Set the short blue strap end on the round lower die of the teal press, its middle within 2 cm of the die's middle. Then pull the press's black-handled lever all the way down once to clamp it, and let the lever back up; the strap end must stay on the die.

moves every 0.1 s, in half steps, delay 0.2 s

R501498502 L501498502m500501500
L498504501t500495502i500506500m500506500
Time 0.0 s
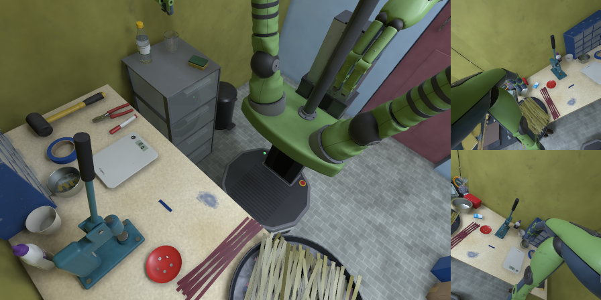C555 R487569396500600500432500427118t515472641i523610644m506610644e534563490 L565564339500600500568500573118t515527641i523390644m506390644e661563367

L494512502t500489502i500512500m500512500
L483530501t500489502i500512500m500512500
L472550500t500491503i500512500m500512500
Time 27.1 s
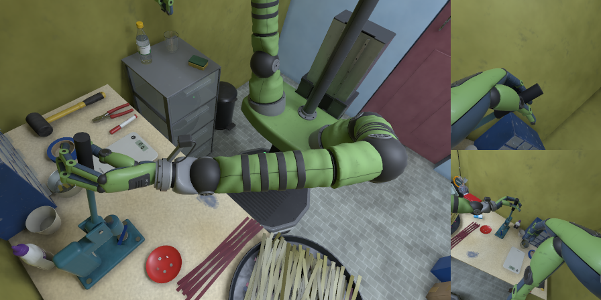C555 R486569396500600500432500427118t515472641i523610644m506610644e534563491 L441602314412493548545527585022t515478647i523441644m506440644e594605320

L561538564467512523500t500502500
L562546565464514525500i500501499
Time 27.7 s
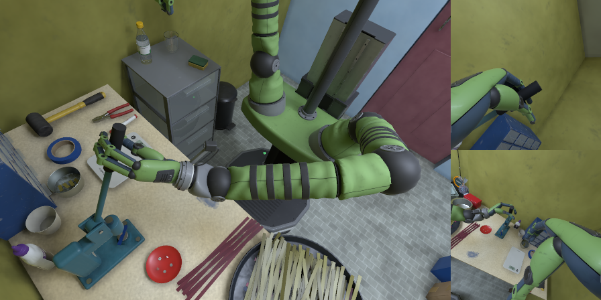C555 R486569396500600500432500427118t515472641i523610644m506610644e535563491 L454612328419492558545555570022t515478647i523440644m506440644e601608314

L549570553461512522500
L545576548460512523500i499502500
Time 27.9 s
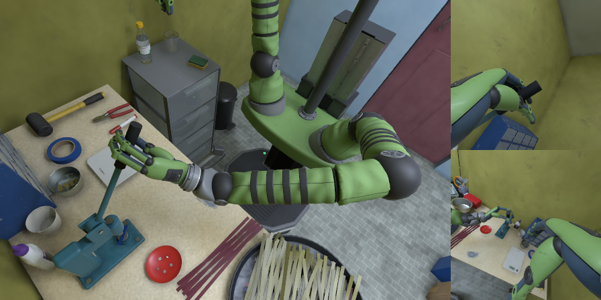C555 R486569396500600500432500427118t515472641i523610644m506610644e535563491 L458617333421493561543565562023t515478647i523439644m506440644e601610312

L543580545460512523500
L539584540460510520500i499502499
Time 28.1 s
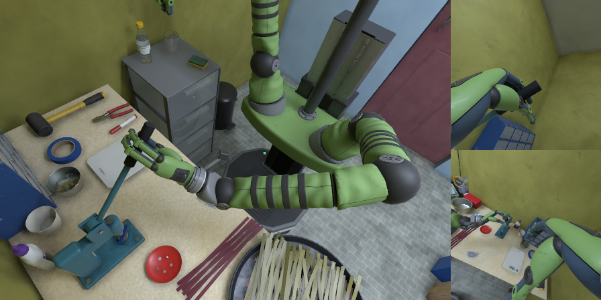C555 R486569396500600500432500427118t515472641i523610644m506610644e535563491 L462623337423495564540574553022t515478647i524440644m506440644e601613311

L535588536460508520500i500503499
L531588531459508519500
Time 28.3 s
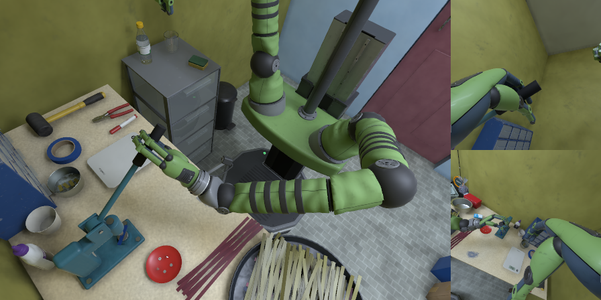C555 R486569396500600500432500427118t515472641i523610644m506610644e534563491 L466630341426498567537582543022t515478647i523440644m506440644e600616310

L527592527459508519500
L524590522459506519500
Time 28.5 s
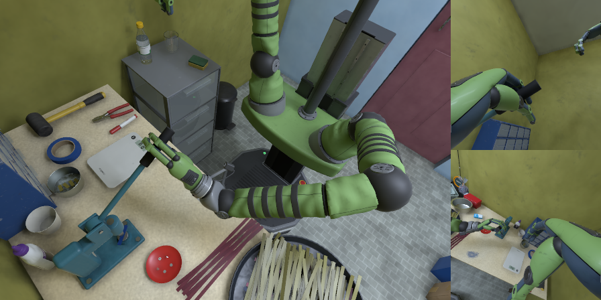C555 R486569396500600500432500427118t515472641i523610644m506610644e534563491 L469637344427502568533589533022t515478647i523440644m506440644e599619309

L521592519460506518500
L517582514463504518500
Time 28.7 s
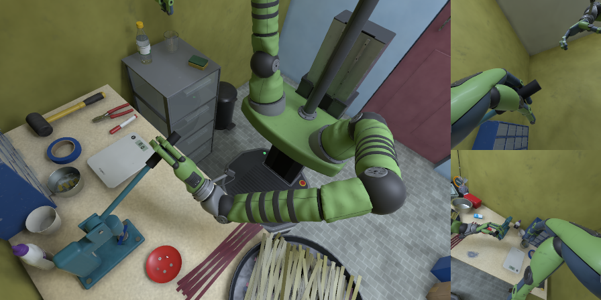C555 R486569396500600500432500427118t515472641i523610644m506610644e534563491 L471645346428506569528594521022t515478647i523440644m506440644e597622308

L512572511469504516500
L508560506473502512500
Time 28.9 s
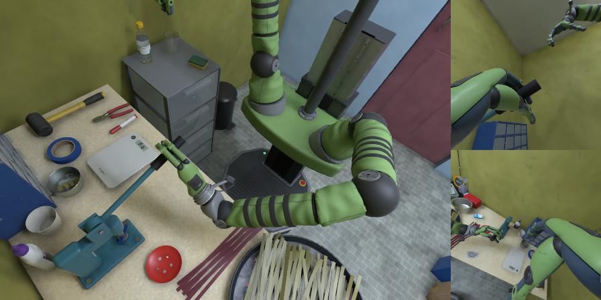C555 R486569396500600500432500427118t515472641i523610644m506610644e534563491 L472653347429510569524597510022t515478647i523440644m506440644e595624308

L505552503478502511500i500502500
L504544502481500508500
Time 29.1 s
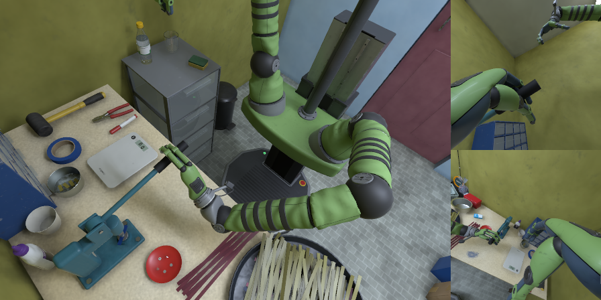C555 R486569396500600500432500427118t515472641i523610644m506610644e534563491 L473659348429513569519598501022t515478647i523440644m506440644e594627308

L504536502484500508500
L504526502
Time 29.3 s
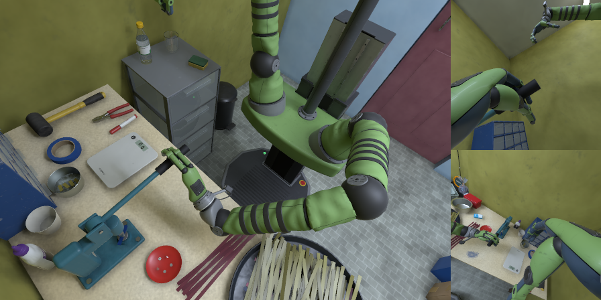C555 R486569396500600500432500427118t515472641i523610644m506610644e535563491 L473663348428515568516599495022t515478647i523440644m506440644e593629308

hold
Li499505499
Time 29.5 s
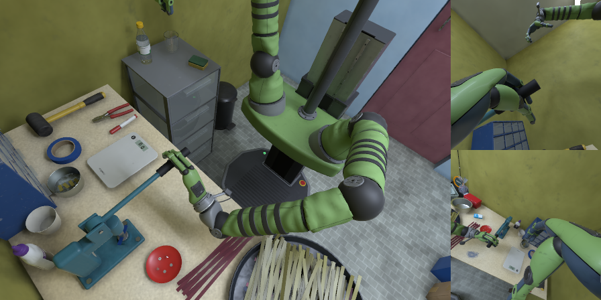C555 R486569396500600500432500427118t515472641i523610644m506610644e534563491 L473666348428517567514599491023t515478647i523439644m506440644e592629308

L503506500498500501500i499508499
hold
